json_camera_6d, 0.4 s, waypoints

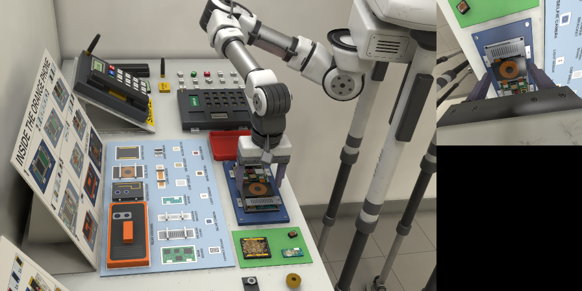R 95 87 1128, -7 81 58, -99 3 -17, 82. Base. Camera 777, 7 -81 -58
{"arm": {"position": [0.095, 0.087, 1.128], "rotation": [0.156, 0.583, -0.797, -0.985, 0.033, -0.168], "gripper": 0.082}, "base": [0.000, 0.000, 0.000]}

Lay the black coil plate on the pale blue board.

{"arm": {"position": [0.093, 0.099, 1.135], "rotation": [0.156, 0.589, -0.793, -0.985, 0.035, -0.167], "gripper": 0.082}, "base": [0.000, 0.000, 0.000]}
